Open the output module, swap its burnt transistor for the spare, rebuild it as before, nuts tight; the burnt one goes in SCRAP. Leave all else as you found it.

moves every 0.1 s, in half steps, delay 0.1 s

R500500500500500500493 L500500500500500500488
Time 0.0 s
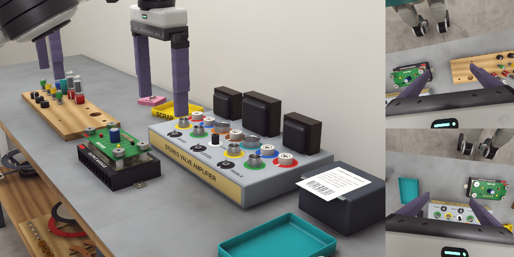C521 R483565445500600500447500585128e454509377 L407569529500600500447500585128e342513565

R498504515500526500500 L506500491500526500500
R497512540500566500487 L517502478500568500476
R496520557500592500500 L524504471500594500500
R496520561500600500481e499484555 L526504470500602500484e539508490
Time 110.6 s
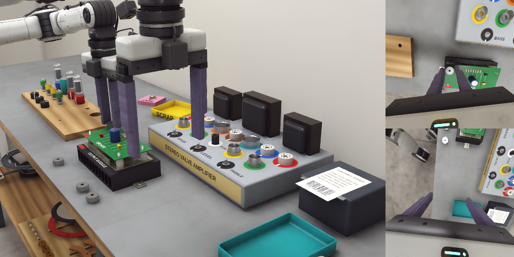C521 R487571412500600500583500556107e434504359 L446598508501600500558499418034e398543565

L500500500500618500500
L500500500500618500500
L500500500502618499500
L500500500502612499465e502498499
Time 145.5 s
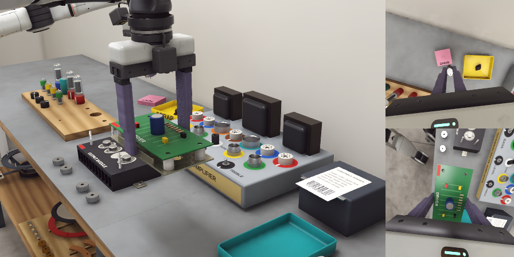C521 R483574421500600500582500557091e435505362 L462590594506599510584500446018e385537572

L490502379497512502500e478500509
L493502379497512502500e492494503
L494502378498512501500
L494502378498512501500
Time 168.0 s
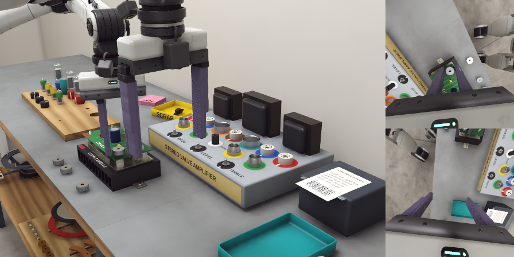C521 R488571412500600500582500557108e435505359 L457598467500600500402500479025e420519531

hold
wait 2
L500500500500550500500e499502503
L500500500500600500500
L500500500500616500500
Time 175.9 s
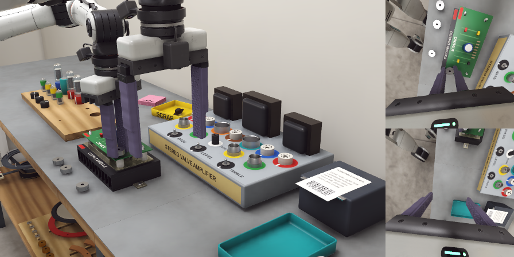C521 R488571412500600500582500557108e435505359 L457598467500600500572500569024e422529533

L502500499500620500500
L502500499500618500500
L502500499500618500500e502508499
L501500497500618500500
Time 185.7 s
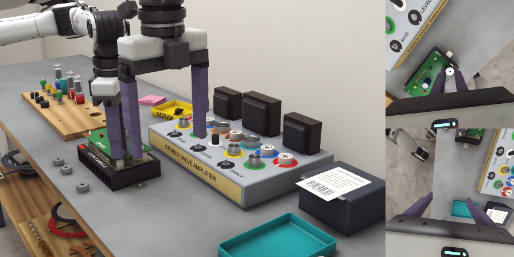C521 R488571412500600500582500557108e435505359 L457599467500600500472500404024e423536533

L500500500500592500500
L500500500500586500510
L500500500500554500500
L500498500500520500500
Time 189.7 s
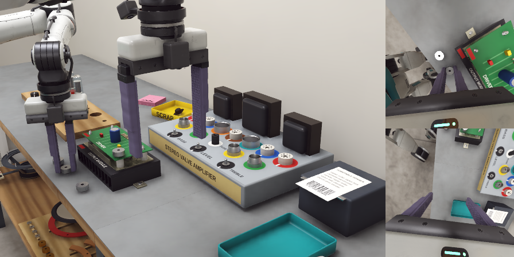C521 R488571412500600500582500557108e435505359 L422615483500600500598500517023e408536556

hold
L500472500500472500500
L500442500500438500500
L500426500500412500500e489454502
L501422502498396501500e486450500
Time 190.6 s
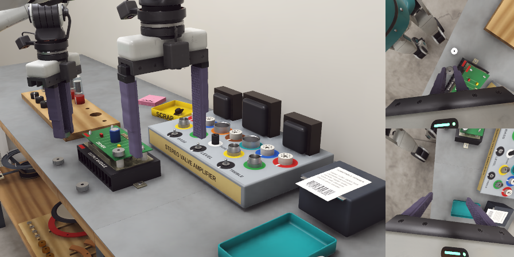C521 R488571412500600500582500557108e435505359 L425592486500600499513501599023e402522558

L548490550500384500500
L553498554500384500500e474494519
L554502556500386500500e480494513
L554500556502386499500e485496510
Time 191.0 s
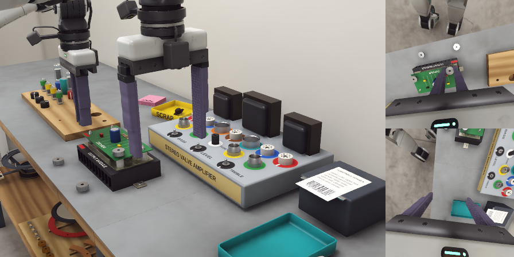C521 R488571412500600500582500557108e435505359 L436590497499600499432500574023e396521562

L553502554502386499500e490498506
L548504550500386500500e492500505
L533514534500386500500e495500503
L517522515502394499500e500500500
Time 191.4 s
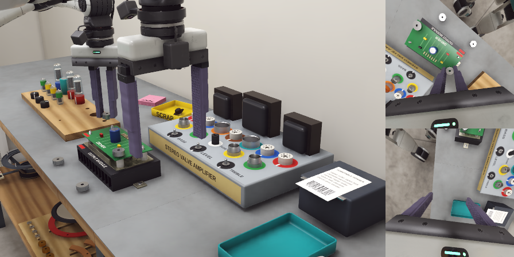C521 R488571412500600500582500557108e435505359 L446592507499600499400499496023e395521563

L505516504502434499500e502500499
L500506500500476500500e500498500
hold
hold
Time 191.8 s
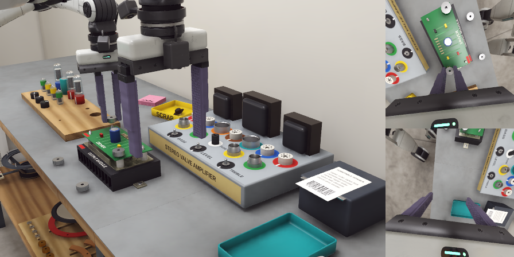C521 R488571412500600500582500557108e435505359 L446594508500600499406500467023e395521563

L500504500
L499510498
L499516498
L500516500
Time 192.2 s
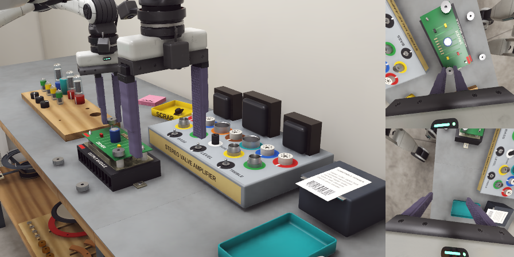C521 R488571412500600500582500557108e435505359 L446596508500600499406500467023e395521563

L500510500
L500504500
hold
hold
L500502500502548499500
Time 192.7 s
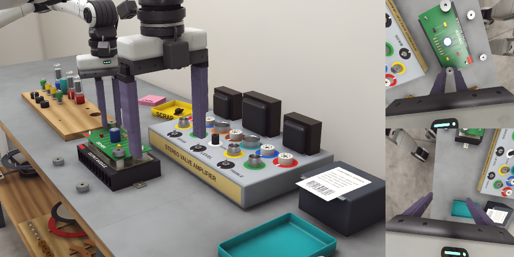C521 R488571412500600500582500557108e435505359 L446597508500600499406500467023e395522563

L500502500502598499500
L500502500500616500500e501510502
L500502500500616500500
L500502500500618500500
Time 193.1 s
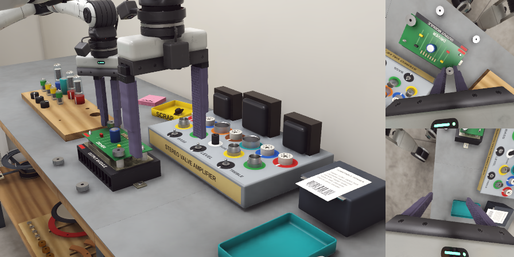C521 R488571412500600500582500557108e435505359 L446597508500600500410500543023e396524563

L500502500500618500500e503508501
L502502499500616500500
L502502499500616500500
L502502499500616500500e501508502
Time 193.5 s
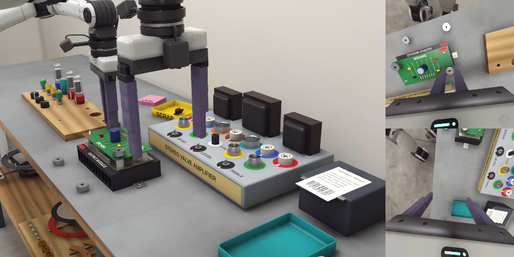C521 R488571412500600500582500557108e435505359 L446597508500600500476500597023e396527564

L502502499500616500500
L502502499500618500500
L502502499500618500500e499506503
L502502499500616500500
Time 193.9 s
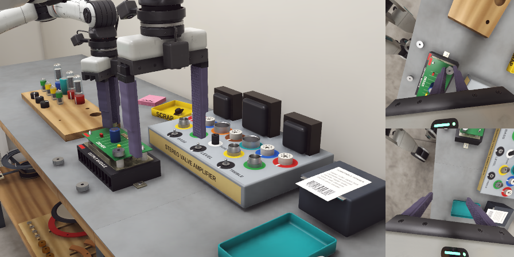C521 R488571412500600500582500557108e435505359 L446597508500600500560500580023e396528564

L502502499500616500500
L502502499500616500500e499508503
L502504499500616500500
L502502499500616500500
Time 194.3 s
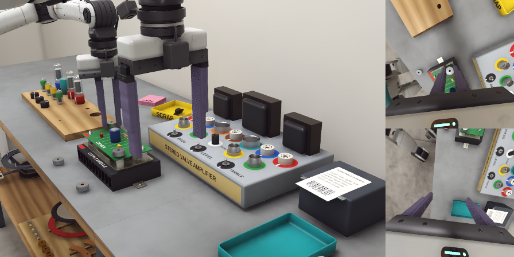C521 R488571412500600500582500557108e435505359 L446597508500600501600500506023e397530564

L502502499498616501500e502504499
L501502497498616501500
L501502497500616500500
L501502497500618500500e501508502
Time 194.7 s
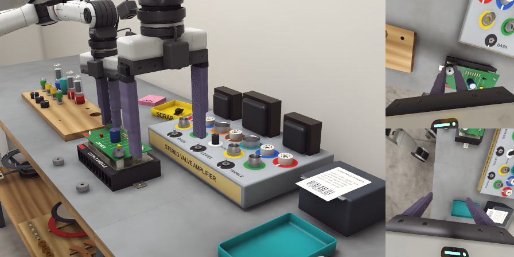C521 R488571412500600500582500557108e435506359 L446597508500600500569500427023e397532564

L499502498500618500500
L500502500500616500500
L500502500500616500500e500502500
L500502500500616500500
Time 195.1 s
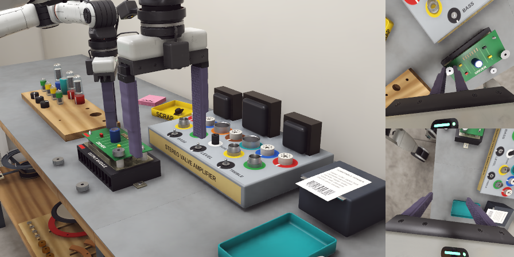C521 R488571412500600500582500557108e435505359 L446597508500600500488500401023e397533565

L500504500500608500511
L500504500500568500500
L500502500500524500500
hold
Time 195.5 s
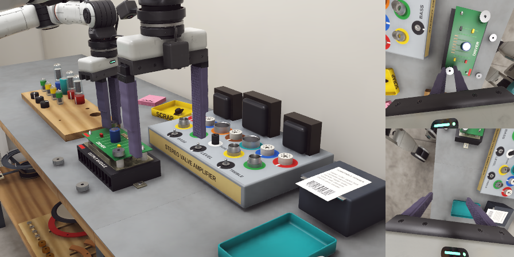C521 R488571412500600500582500557108e435505359 L446598508500600500440500420027e397534565

hold
L500500500500500500500
L500500500500492500500
L500500500500450500500
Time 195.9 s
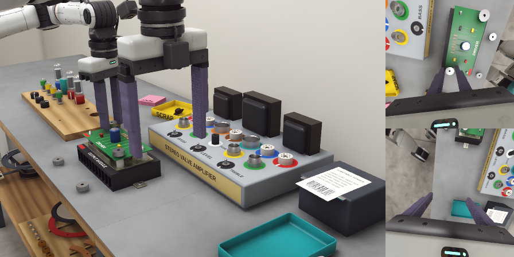C521 R488571412500600500582500557108e435505359 L446598508500600500442500419034e397534565

L500500500500406500500e501488497
L500500500500386500500
L500500500500382500500
L500500500500382500500
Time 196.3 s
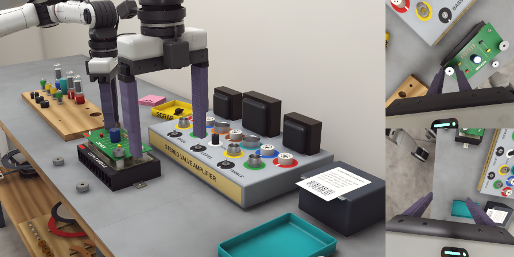C521 R488571412500600500582500557108e435505359 L446598508500600500516500401034e397533565

L500500500500382500500e499490498
L500500500500382500500
L500500500500382500500
L500500500500380500500e501490497
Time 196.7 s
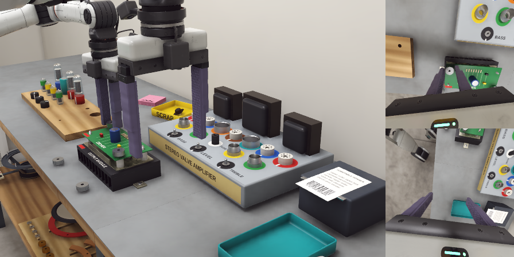C521 R488571412500600500582500557108e435506359 L446598508500600500587500450034e397532565

L500500500500380500500
L500500500500382500500
L500500500500382500500e501492497
L500500500500382500500
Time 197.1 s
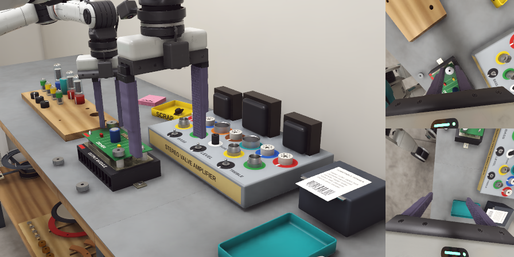C521 R488571412500600500582500557108e435505359 L446598508500600500593500537034e396530564

L500500500500382500500
L500500500500382500500e499488498
L500500500500382500500
L500500500500382500500
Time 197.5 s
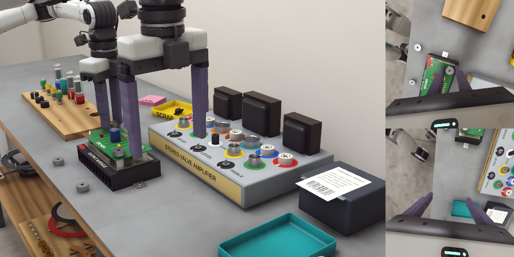C521 R488571412500600500582500557108e435505359 L446598508500600500530500595034e396528564

L500500500498382501500e499492498
L500498500498382501500
L500500500500382500500
L500500500500382500500e500486496
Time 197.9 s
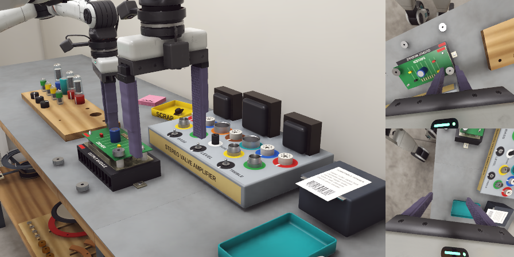C521 R488571412500600500582500557108e435505359 L446598508500600500445500583034e396526564

L500500500500382500500
L500500500500380500500
L500500500500382500500e499490498
L500500500500382500500
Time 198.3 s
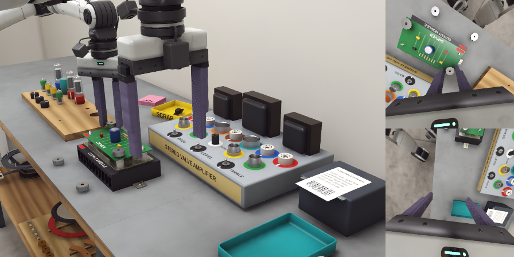C521 R488571412500600500582500557108e435505359 L446598508500600500400500509034e396523563

L500500500500390500466
L500500500500430500500e498488497
L500500500
hold
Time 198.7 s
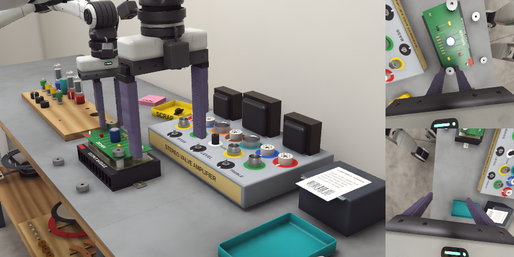C521 R488571412500600500582500557108e435505359 L446598508500600500409500457034e396521563

L500500500500500500500
hold
hold
hold
L500500500500550500500
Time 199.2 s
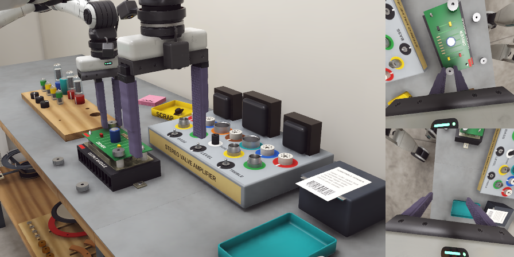C521 R488571412500600500582500557108e435505359 L446598508500600500410500457024e396521563

L500500500500600500500
L500500500500616500500
L500500500500618500500e501508502
L501500502500618500500
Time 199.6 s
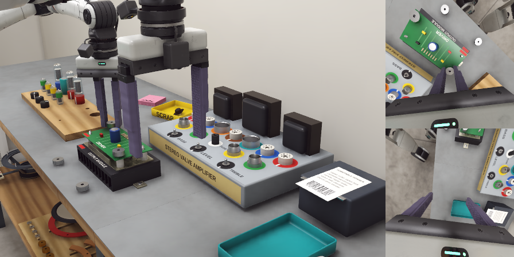C521 R488571412500600500582500557108e435505359 L446598508500600500411500546024e396524563

L501500502500618500500
L503500501500618500500e501508502
L502500499500620500500
L502500499500620500500
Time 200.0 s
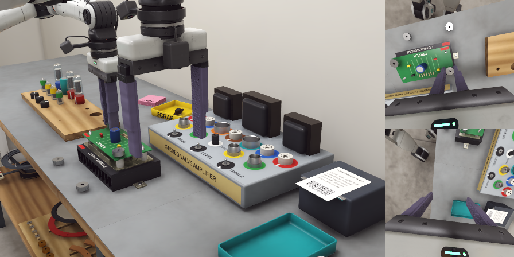C521 R488571412500600500582500557108e435505359 L446598508500600500469500595024e396526564

L502500499500618500500e501506502
L502500499500618500500
L502500499500618500500
L502500499500618500500e503504498
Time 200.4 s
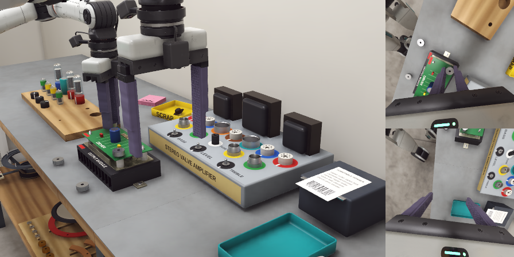C521 R488571412500600500582500557108e435505359 L446598508500600500555500584024e396529564

L502500499500618500500
L502500499500620500500
L502500499500620500500
L501500497500618500500e502502499
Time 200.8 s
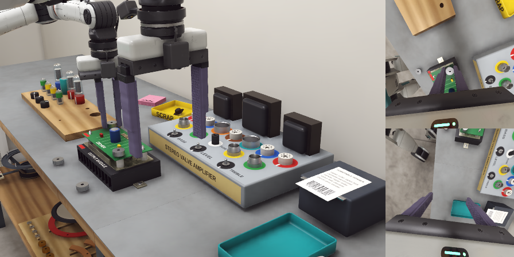C521 R488571412500600500582500557108e435505359 L446598508500600500600500509024e397531564

L501500497500618500500
L501500497500618500500
L501500497498618501500
L501500497498620501500e502502499
